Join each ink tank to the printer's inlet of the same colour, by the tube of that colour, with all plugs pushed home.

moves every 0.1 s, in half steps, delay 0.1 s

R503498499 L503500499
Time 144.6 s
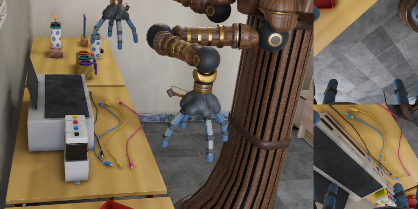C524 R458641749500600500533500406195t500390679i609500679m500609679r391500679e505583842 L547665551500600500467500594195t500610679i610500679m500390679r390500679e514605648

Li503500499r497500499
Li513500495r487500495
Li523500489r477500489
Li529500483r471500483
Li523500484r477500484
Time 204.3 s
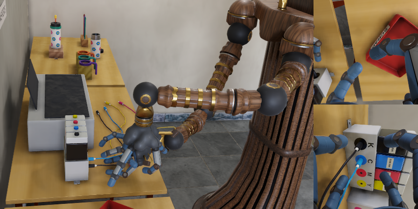C524 R471717602406524476466431564093t500444678i556500679m500556679r433499676e580710714 L503698549500600500580500441025t500523663i643500660m500477663r354500658e607626563

R520470553499478502500r511501503 L501506507497486501500
R511484566496472503500r509501502 L496512534496478500500
R506492572496466503500r507501501 L494516562494470499500
R504494576498464504500 L492520579494464499500e484508510
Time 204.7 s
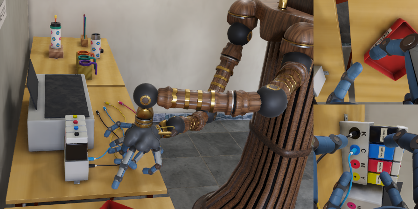C524 R474713616415523453451432554093t500444678i556500679m500556679r445500680e585723734 L502701558501600497591498458025t500523663i643500660m500477663r354500658e607628563

R504494576497464505500 L492520583496464500500e478504512
R505496570498466504500 L492518579496468500500
R504498563498470504500r498500499 L493518572496470500500
R503496557496472503500r497500499 L494518571496470498500
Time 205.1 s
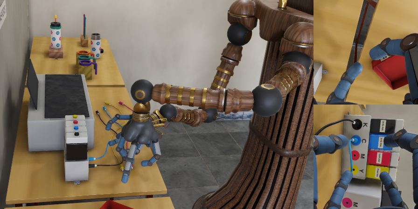C524 R476712630428521434441431542093t500444678i556500679m500556679r446500679e589731752 L500706574502600493598497483025t500523663i643500660m500477663r354500658e603629566

R503498557497470501500 L494518569498472499500
R503498557499470502500r498500500 L493516568497472501500e468508520
R502496559499472502500 L493514568496472500500
R503498560497470501500r499500500 L492514570496472500500
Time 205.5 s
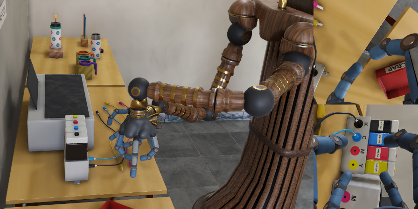C524 R477711642444519420434431529093t500444678i556500679m500556679r444500679e591733762 L498710589504599490600497505025t500523663i643500660m500477663r354500658e597631569

R504496563497470501500 L492518574496470500500
R509496572499470502500 L491520580496466500500e453514535
R514494583502474501500 L491522585496464500500e452514538
R519492590503482499500 L490520587496464500500e450516542
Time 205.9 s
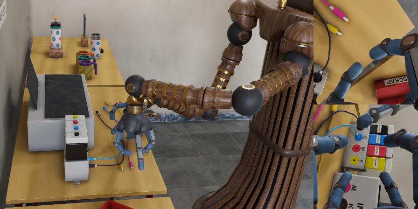C524 R481710658460519410431430516093t500444678i556500679m500556679r443500679e593734769 L496715607507599488595497532025t500523663i643500660m500477663r354500658e589634576

R525494593504486497500 L492520588496464500500e451522545
R527492597506490496500 L490520587496464500500e448520550
R531492598506492496500 L490522587496464500500e449520553
R531492598506492496500 L493524581496466500500e454522551
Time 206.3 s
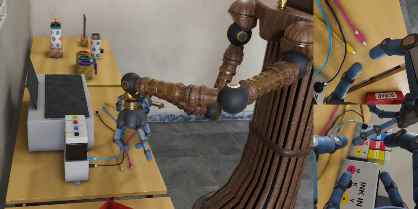C524 R486708677466522409429430510093t500444678i556500679m500556679r443500679e600736773 L493720624511599487584498555025t500523663i643500660m500477663r354500658e578638585

R529494593506492496500 L493528568496472500500e463526546
R525494584506492496500 L494534548497480501500e469526540
R520496566506494496500 L498540530498488499500e484528528
R512498542 L500542513e490526520
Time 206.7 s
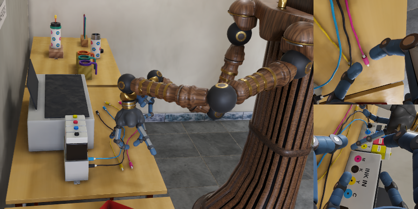C524 R492707695470526408428431503093t500444678i556500679m500556679r443500679e604737775 L492727635514598486573500568025t500523663i643500660m500477663r354500658e572643593

R506500523 L503536504e497520510
R503500508501498498500 L503526499501500503500e500516504
L498514504
R502500501 L493506510i503500497
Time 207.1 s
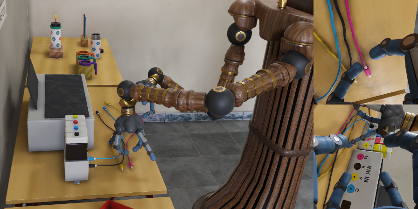C524 R493706698472527408427432502093t500444678i556500679m500556679r443500679e604736776 L492733636512598487573500568025t500523663i643500660m500477663r354500658e573646594

L486504520i504500496
L477502529i505500495
L469502536
L466502541i506500493
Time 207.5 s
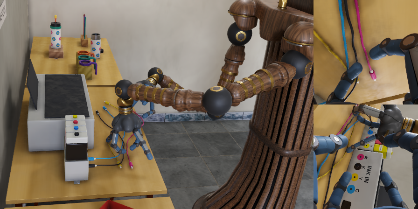C524 R493707698472528408427432502093t500444678i556500679m500556679r443500679e604736776 L486734641512598487573500568025t500523663i643500660m500477663r354500658e568647600

L467500544i506500493e460498562
L468500542i506500492e459492564
L466500541i506500492
L466500541i506500492
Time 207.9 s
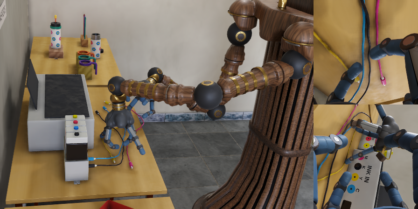C524 R493707698472528408427432502093t500444678i556500679m500556679r443500679e604737776 L477734651512598487573500568025t500523663i645500658m500477663r354500658e561646611

L468500537i506500491
L474498529i507500491
L483488521i508500490
L492474512498502499500i508500489
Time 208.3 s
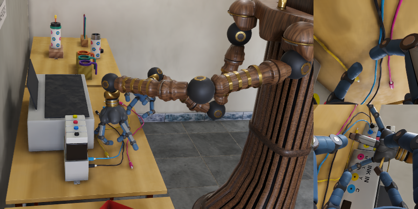C524 R493707698472527408427432502093t500444678i556500679m500556679r443500679e604737776 L472732657513598486573500568025t500523663i648500655m500477663r354500658e556646621

L498464495502506501500i503500496
L501460476504510504500i499500501
L502466456508516506500i497500503e519484454
L501478440513524509500e526488439
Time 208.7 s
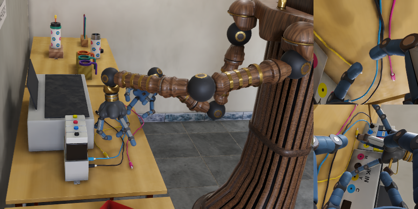C524 R493707698472527408427432502093t500444678i556500679m500556679r443500679e604737776 L471725650508599490580500560025t500523663i645500658m500477663r354500658e559642615

L500488433515528510500i502500499
L500492437515526510500i502500498
L500494451512522508500i501500499
L501496467507514504500
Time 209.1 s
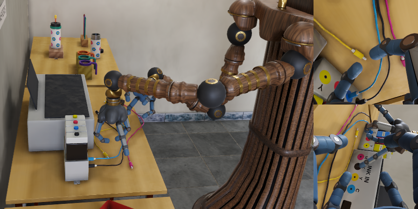C524 R493707698472528408427432502093t500444678i556500679m500556679r443500679e604737776 L470724639501600498589500545025t500523663i646500657m500477663r354500658e567643601

L502496483504506502500
L503498495
L503498499
L502498501500500500500
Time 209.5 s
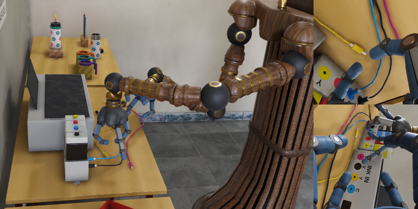C524 R493707698472528408427432502093t500444678i556500679m500556679r443500679e604737776 L470724636500600500591500543025t500523663i646500658m500477663r354500658e568643599

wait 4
L503498499
R501498498
hold
hold
hold
Rt500504500i495500500m500495500r505500500 L501508498499500502500
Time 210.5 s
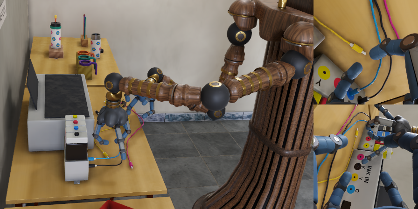C524 R493707698472528408427432502093t500444678i556500679m500556679r443500679e604737776 L470724636500600500591500543025t500523663i646500658m500477663r354500658e568643600

Rt500510500i489500500m500490500r510500500 L496522496497498505500
Rt500511500i488500500m500488500r512500500 L488540492496494507500
Rt500500501i498500500m500499500r501500500 L484552492496494509500e495524515
Rt500507498i489500497m500489497r511500497 L487554494496496507500e497522514
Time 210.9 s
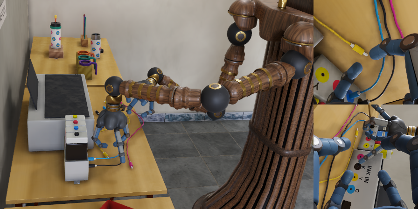C524 R493707698472528408427432502074t500453678i547500679m500547679r453500679e604737776 L468731635497600498589504545025t500523663i646500658m500477663r354500658e568647601

Rt500502500i497500500m500498500r502500500 L493546496497496505500e497522514
Rt500505500m500496500r504500500 L498530499
Rt500503499i496500499m500496499r504500499 L502514501
Rt500514495i480500492m500480493r520500493 L504504502499500502500
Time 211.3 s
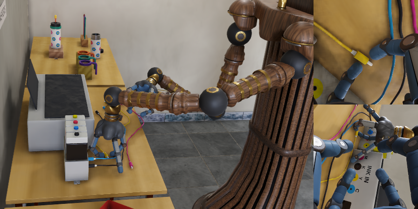C524 R493707698472528408427432502068t500456678i543500679m500543678r456500678e604736776 L466740634494600496588507547025t500522663i646500658m500477663r354500658e568650602

Rt500502500i497500499m500498500r502500500
Rt500507498i489500496m500490497r510500497 L503502499
Rt500493503i512500504m500511504r489500504
Rr492500503 Lt500499501m500503500
